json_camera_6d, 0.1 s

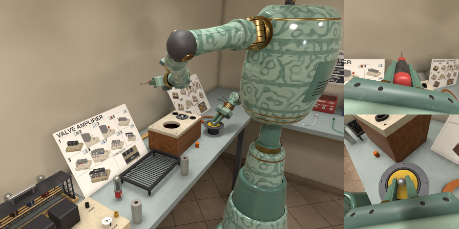R 264 54 1554, -67 74 -4, -43 -35 83, 21. L -85 -157 1190, -58 -2 81, 79 -25 56, 29. Base. Camera 735, 0 -92 -40
{"right": {"position": [0.264, 0.054, 1.554], "rotation": [-0.602, -0.575, -0.554, -0.430, -0.350, 0.832], "gripper": 0.021}, "left": {"position": [-0.085, -0.157, 1.190], "rotation": [-0.190, -0.968, -0.165, 0.790, -0.251, 0.560], "gripper": 0.029}, "base": [0.000, 0.000, 0.000]}

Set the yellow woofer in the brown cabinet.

{"right": {"position": [0.264, 0.019, 1.539], "rotation": [-0.600, -0.577, -0.554, -0.430, -0.351, 0.832], "gripper": 0.000}, "left": {"position": [-0.085, -0.158, 1.190], "rotation": [-0.189, -0.968, -0.166, 0.790, -0.251, 0.560], "gripper": 0.000}, "base": [0.000, 0.000, 0.000]}
